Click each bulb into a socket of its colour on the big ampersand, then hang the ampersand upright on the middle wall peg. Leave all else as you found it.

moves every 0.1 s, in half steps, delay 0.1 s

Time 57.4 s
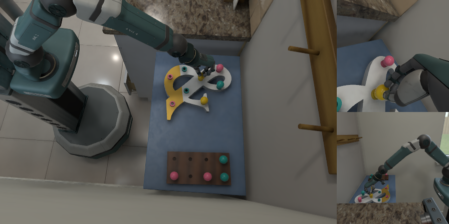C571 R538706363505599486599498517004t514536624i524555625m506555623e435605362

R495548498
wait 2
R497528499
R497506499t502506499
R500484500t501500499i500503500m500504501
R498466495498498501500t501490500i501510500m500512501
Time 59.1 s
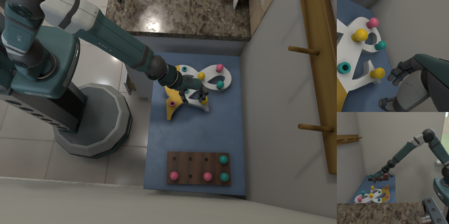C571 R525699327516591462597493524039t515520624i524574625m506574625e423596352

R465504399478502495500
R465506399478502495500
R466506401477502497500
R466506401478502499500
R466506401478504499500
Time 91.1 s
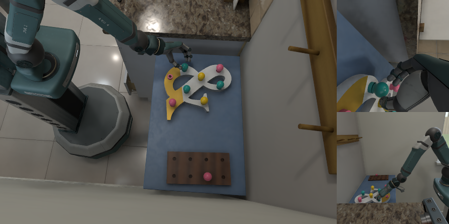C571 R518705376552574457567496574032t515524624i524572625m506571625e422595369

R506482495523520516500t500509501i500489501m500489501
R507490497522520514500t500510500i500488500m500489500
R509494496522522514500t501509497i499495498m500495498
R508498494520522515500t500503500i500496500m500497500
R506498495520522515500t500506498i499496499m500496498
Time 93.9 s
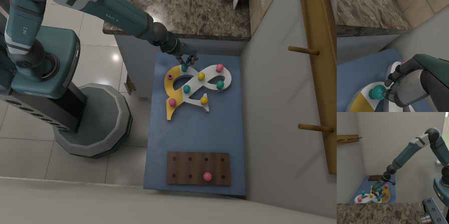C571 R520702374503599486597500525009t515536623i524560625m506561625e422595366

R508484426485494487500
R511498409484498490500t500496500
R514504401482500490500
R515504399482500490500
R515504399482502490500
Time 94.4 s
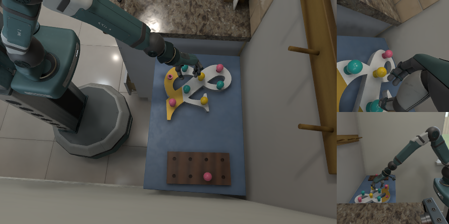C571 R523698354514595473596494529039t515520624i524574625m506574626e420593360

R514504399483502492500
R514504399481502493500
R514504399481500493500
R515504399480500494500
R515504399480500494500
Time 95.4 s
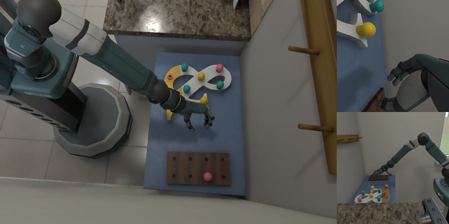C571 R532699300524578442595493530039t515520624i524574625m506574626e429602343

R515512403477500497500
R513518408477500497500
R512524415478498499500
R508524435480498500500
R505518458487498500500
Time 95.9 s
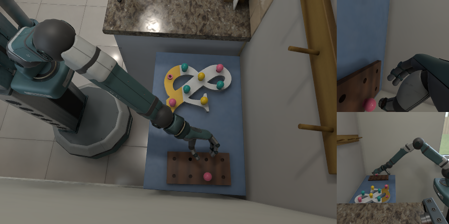C571 R536703274525564427595499531039t515520624i524574625m506574626e434612333

R502508479493500499500
hold
hold
hold
R502512490
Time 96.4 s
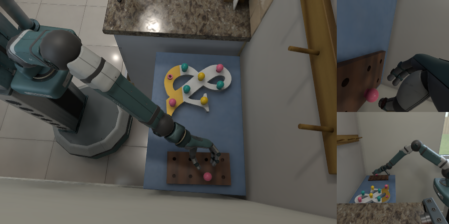C571 R537705268526559423595500532039t515520624i524574625m506574626e436616330

R505524478500502500500
R507534468500504500500
R507536468500504500500
R508532470500504500500
R506524475t500506500i500495500m500494500
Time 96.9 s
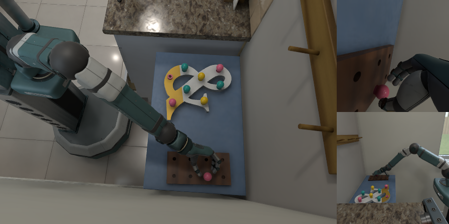C571 R538712261524559423596500530039t515520624i524574625m506574626e439622326

R504514485t500511500i500489500m500489500
R502506495t500502500i500500501m500499499
Rt500505499i500499500m500498499
hold
R500500500t501505499i499497499
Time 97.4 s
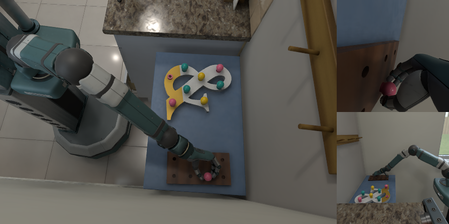C571 R539715259523559422596501529027t515526624i524569626m506568625e440627324

Ri500498500
R500498500t500503500i500499500
R500484500
R500464500t500504499i500498499m500497499
R497438508
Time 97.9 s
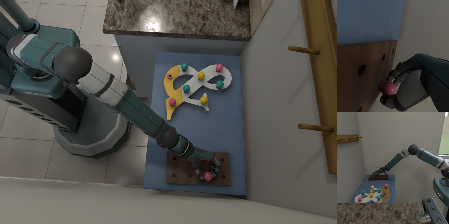C571 R539713259523559422596501529026t515527624i524568625m506568625e440626324

R492422521
R483432549500496500500t500505499
R472458579500492500500
R466480595500490500500m500497499
R464494600500488500500
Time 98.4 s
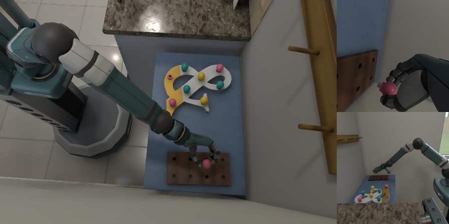C571 R535698272527559424594500533026t515527624i524568625m506568625e433612332

R462500601500488500500
R462502601501488502500
R463502602501486502500
R464502604500486500500
R464502604500484500500
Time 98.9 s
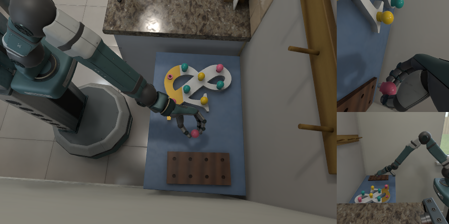C571 R525697299536559427590500544026t515527624i524568625m506568625e425600343

R463502602500484500500
R465500602501484502500
R466500603501482502500
R464500604500482500500
R463502602500482500500
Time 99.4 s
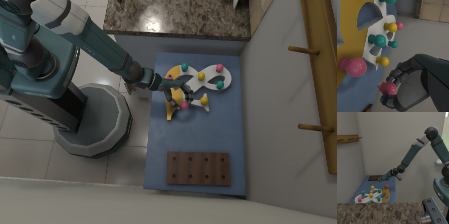C571 R515697327547558434582500558026t515527624i524568625m506568625e418593353

R463502602500480500500
R464502604500480500500
R464500604503478501500
R465504602503478501500
R472520583500482500500
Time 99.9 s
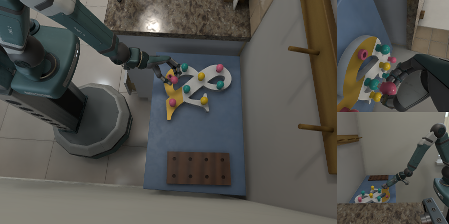C571 R506697354558559444569500572026t515527624i524568625m506568625e411588361

R482536561500486500500
R492544535
R498542514
R498526505500498500500
hold
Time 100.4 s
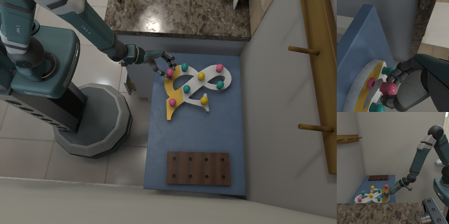C571 R502707365563559449563500578026t515527624i524568625m506568625e417591366

hold
hold
R503502497
R505504496
R503506497500500500500
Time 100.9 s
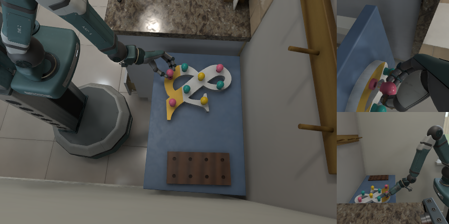C571 R502707365563558449563500578026t515527624i524568625m506568625e418592366

R501506497
R500508500
R500508500
R500506500
R500506500
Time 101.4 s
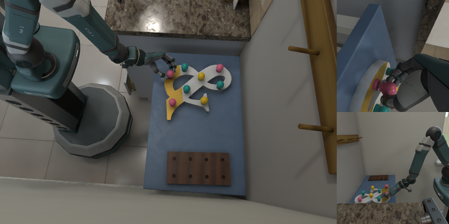C571 R503709365563558449563501578026t515527624i524568625m506568625e420593366

hold
hold
hold
Rt500503499
R500502500t500501500i500499500m500499500
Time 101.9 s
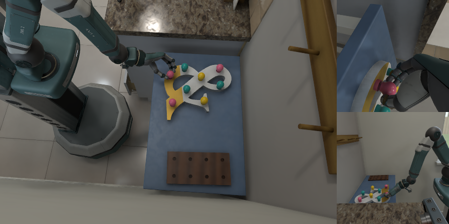C571 R503710365563558449563500578026t515527624i524568625m506568625e421594366

R500504500t500499500i500501500m500501500
Rt500497500i500504500m500504500
Rt500497500i500504500m500504500
Rt500497500i500502500
Rt500497500i500501500m500502500
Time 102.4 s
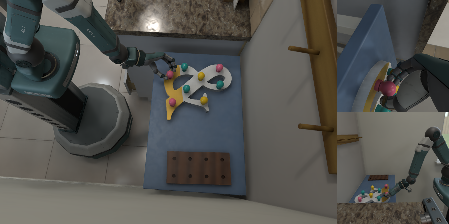C571 R503710365563558449563500578033t515524624i524572625m506572625e421594366

hold
R499498498
R498488501509504505500i500501500
R500476504518510510500t501500500
R502466504522514514500t501505500i499498500m500498500
R502466499525518517500t500504500i499496500m500496500
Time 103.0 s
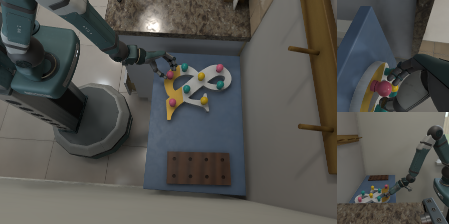C571 R502707366558565451567497574036t515522624i524573625m506573625e418592366

R505472496527520516500t500511500i500489500m500488500
R506482495524520515500t500510500i500489500m500488500
R507490497524522515500t500510500i500489500m500489500
R507494497524522515500t500506498i499497499m500497498
R506496495524524515500t500501500i500497500m500497500
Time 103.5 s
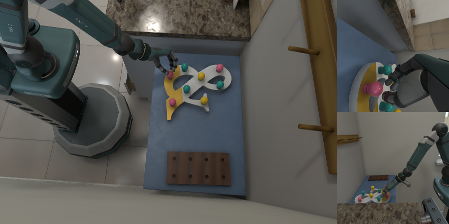C571 R503702365538583460580492559009t515535624i524559625m506558625e410588364

R506498495524524515500t500504499i500497499m500497499
R505498496523524516500t501514495i499492497m499492497
R503500497523524516500t499500500i499500500m500499500
R503502497522524514500t501506498i499497500m500497499
R505506496522526514500t499494503i501502502m501503502
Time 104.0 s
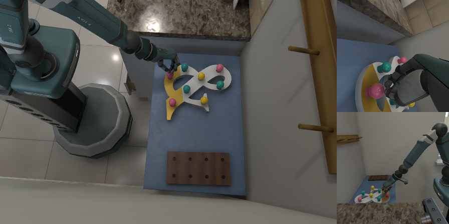C571 R503703365517595473593494537000t515542622i523555624m506554624e410588364

R505510496522526514500t500502500i501500500m500499500
R503512497519524513500t500494502i501502501m500503502
R500516500510514508500t500497501
R498520501503506503500
R496526500t500498501
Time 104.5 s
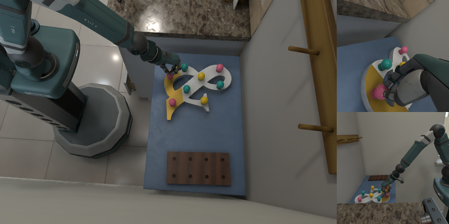C571 R504705365503599486598500518002t515538624i524556625m506555624e413589363

R496534500m500502501
R494540501m500503502
R493544499i500502500m501504502
R493544499m501504503
Ri500502501m501505504
Rt501501500i500502501m501505503
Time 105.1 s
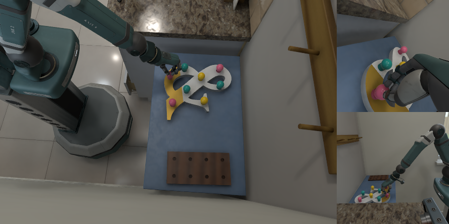C571 R504706364505599487598498518004t514537624i524556625m506555623e414590363

Rt501505499i499500500m500502502
R494542501t501507498i500499500m500501501
R496524500
R497504499t502506498
R500484500t501496501i500506501m501508503
R502466499500500500500t500479502i502519502m501521503
R507468497505508498500t500467501i500526501m500525501
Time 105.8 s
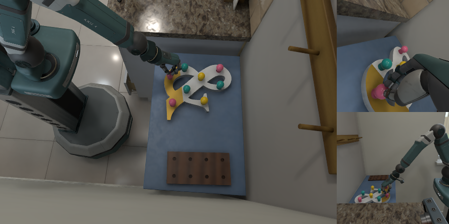C571 R504705364502599487598500518003t515539623i524557625m506557625e412589363

R515486493512516497500t500472500m500524499
R522496490515522495500i499515498
R525498487517526494500
R524498485519528494500
R525498487519528494500
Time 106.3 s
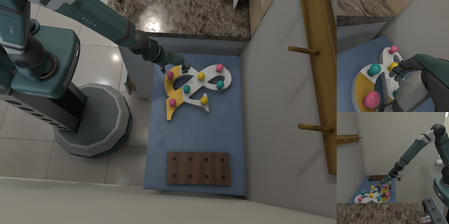C571 R508700363504600497600496502067t515506625i524587625m507588625e412589362

R525498487519526494500
R525500487521526493500
R525502487521528493500
R525502487521526493500
R523504487521526493500
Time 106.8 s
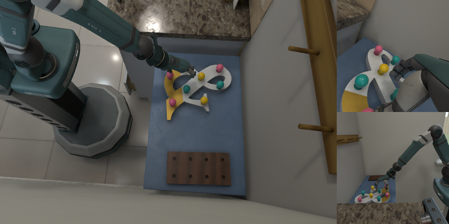C571 R515700360512598514596492475069t515505625i524589625m507589625e416591360

R523504487521526493500
R525504487521526493500
R524506485521524493500
R525504487521524493500
R523504487523524492500
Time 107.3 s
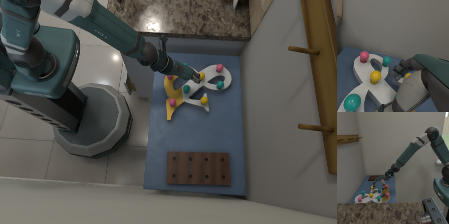C571 R522701358523593529587494451069t515505625i524589625m507589625e420593359

R523504487522524490500
R521504488520522491500
R516504491515516495500
R510502493510510498500
R505500496505506498500
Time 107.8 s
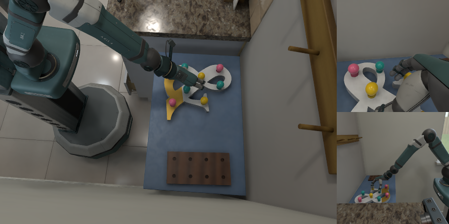C571 R528701355536584540575499434069t515505625i524589625m507589625e424596358

hold
hold
R502514499
R502530499
R502546499
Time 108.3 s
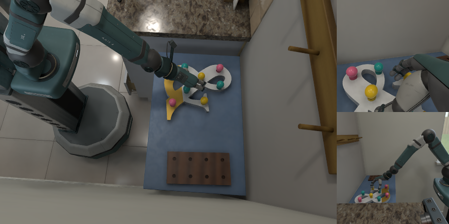C571 R529702355538583541573500432069t515505625i524589625m507589625e425597357

R502556499
R502556499
R500548500
R497536499
R499526498
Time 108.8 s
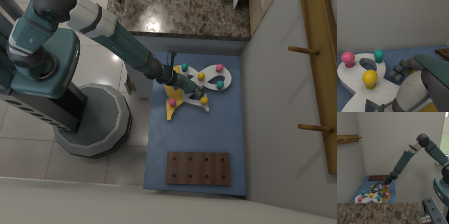C571 R530716355538583541573500432069t515505625i524589625m507589625e433604356

R499514498
R500504500
hold
Rt500504499i500494500m499495500
hold
Rt500505500i500494500
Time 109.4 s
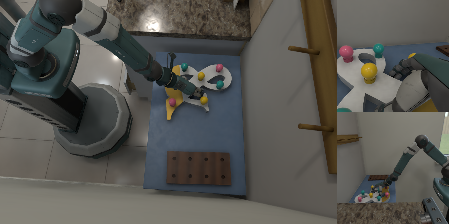C571 R529719355538583541573500432067t515506625i524587625m507588625e435606356

Rt500506500i500495500m500495500
Ri500495500m500495500
Rt500500501i500500501m500495500
Rt500499500m499495500
Rm499495500
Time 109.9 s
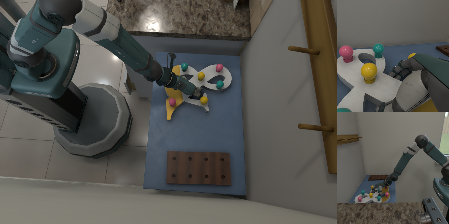C571 R529719354538583541573500432057t515509625i524582626m507581625e435606356

Ri500500499m499495500
Rt500501500m499500500
Rt500513499i499495499m500495499
Rt501525497i499489499m500490497
Rt502531494i499486498m499485496
hold
Rt502531494i499484498m499483496
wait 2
R500490500
R498476501499500498500
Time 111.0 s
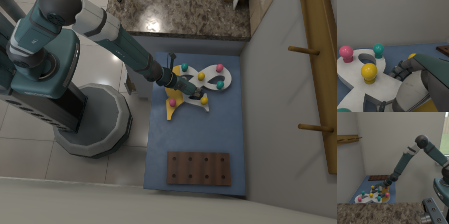C571 R529719354538583541573500432052t515512624i524580625m506578625e435606356

R492458501499500494500
R483446501500500491500
R481446502500500491500
R485460500499500492500
R492478501t506532493
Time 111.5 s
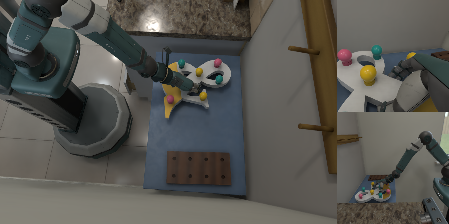C571 R526709355543581540573495432052t513512624i524579625m506578625e429600357

hold
hold
hold
hold
hold
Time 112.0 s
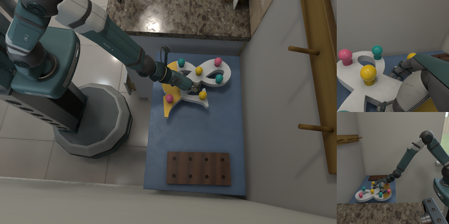C571 R526708355544581540573494432052t514512624i524580625m506578625e428599357

R498494501
hold
hold
hold
R497490499501502497500
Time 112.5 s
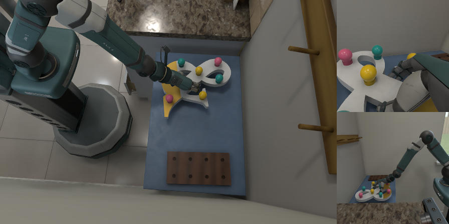C571 R526708355544581540573494432052t514512624i524580625m506578625e427599357

R497484499501502493500
R498476496502502486500
R500470496502504481500
R501462493503504477500
R500458491503506472500
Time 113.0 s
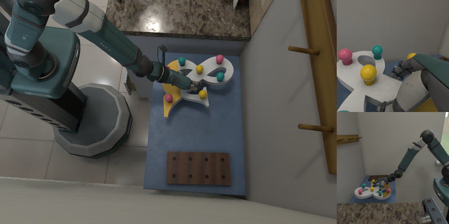C571 R527703354553574540570487430052t514512624i524580625m506578625e426598357

R501454488506506469500
R503452488506506469500t506532493i498485498m500484496
R507450486505506467500
R508450483505506467500
R509450481505506467500
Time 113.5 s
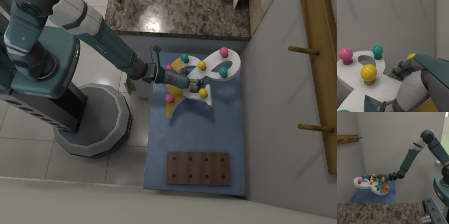C571 R529690350574554539560471426052t514512624i523579625m506578625e426597356

R511448480505504467500
R511448480505504467500
R512448477505504467500
R513448476504504465500
R514446474502504466500
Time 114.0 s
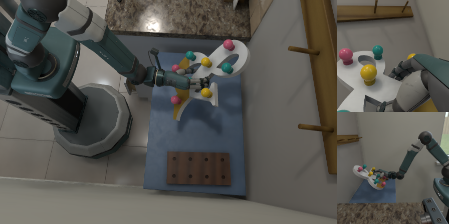C571 R533676345589528537546458422052t514511624i523579625m506577625e428600354

R518444472502504466500
R517444470504502465500
R519442469502502466500
R522440466503502468500
R523436463502502466500
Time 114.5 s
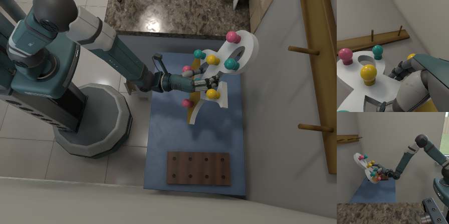C571 R538661337594498535529447420052t514511624i523579625m506577625e433605350

R524436461502502466500
R527432457500502467500
R528428454500502467500
R529428452499500470500
R529428452498502472500
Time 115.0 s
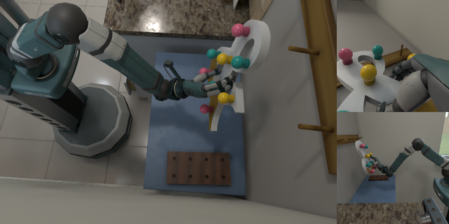C571 R546642326589470534511442419052t514511624i523579625m506577625e439611346

R525436458499502478500
R519448465500500485500
R514460474500500489500
R508472479499502492500
R503484488
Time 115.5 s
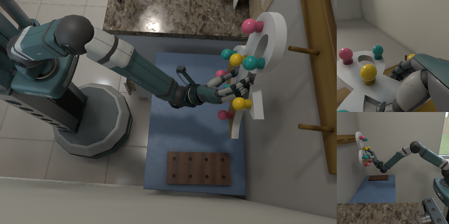C571 R552628318583456534501440420052t515510624i523578625m506577625e442617342

hold
hold
hold
hold
R497494499
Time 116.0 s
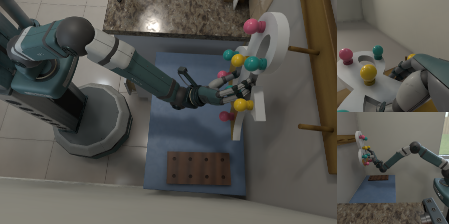C571 R552627316583455534500440420052t515510624i523578625m506577625e442618342

R497494497502500499500
hold
hold
hold
R508492499500500500500
R519490498
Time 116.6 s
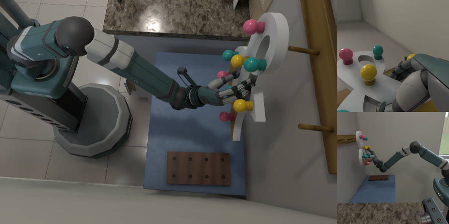C571 R552627316583455534500440420052t515510624i523578625m506577625e442618341

R530492498498502501500
R536496497
R539500493
R541504493499500498500
R540506495
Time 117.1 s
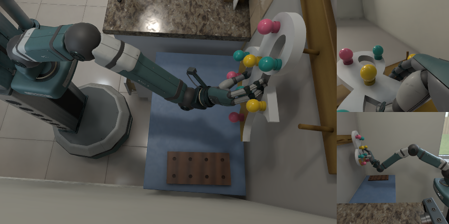C571 R561627315583456534500439421052t515510624i523578625m506577625e446624341

R540508495500500500500
R535506495
R530508493
R519510494
R509512496
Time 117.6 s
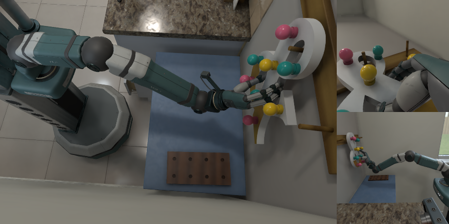C571 R571630314583456535500438421052t515510624i523578625m506577625e452637340

R501512497
R497510499t504534493i500487498m499486496
R497504499
hold
hold
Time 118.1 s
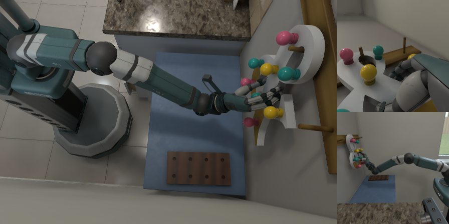C571 R572634314583456535500438421052t515510624i523579625m505577625e453641340

hold
R498500501500500500500t502517498i500493499m500493498
Rt499500500i500499500m500499500
Rt500498500i500502500m500502500
Rt500497500i500504500m500504500
R500502500t500496500i500508500m500510500
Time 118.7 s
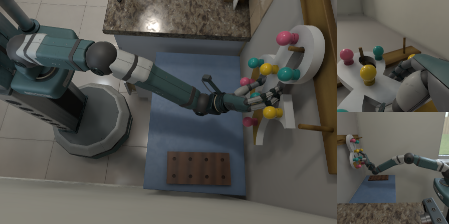C571 R572634314583456535500438421056t515507624i523579625m505577625e453641340

Rt500497500i500506500m501508500
Rt500499500
Rt500502500
R495500502t500499500i500503500m501504500
R485498507t500499500m500504500
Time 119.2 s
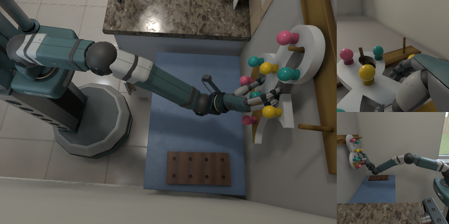C571 R572634314583456535500438421067t515504624i523587625m506586625e453641340

R474496510
R460496509501500502500m500502500
R447496504502502504500
R435492503502502505500
R425488503503502512500m500499500
